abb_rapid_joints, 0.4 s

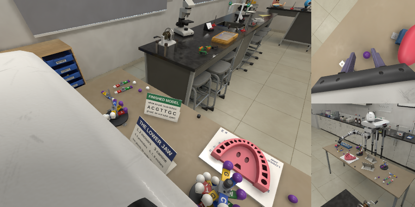R joints 89 97 -110 84 -98 45 37, 702 -504 66, 41 -27 -87, -58 -81 -2, 47. Torso joints 683. Base. Head 44 43. Camera 230 57 660, 53 51 -68, 69 -72 0
MoveAbsJ [89.4,96.7,-110.2,83.8,-97.9,44.8,37.1], vmax, fine, tool0;
g_MoveTo 46.8;
Set_torso [682.7];
Set_base [0.0,0.0,0.0];
Set_head [43.8,43.0];

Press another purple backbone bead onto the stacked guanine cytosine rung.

MoveAbsJ [89.6,95.6,-111.0,83.3,-98.9,43.8,37.0], vmax, fine, tool0;
Set_base [0.0,0.2,0.0];
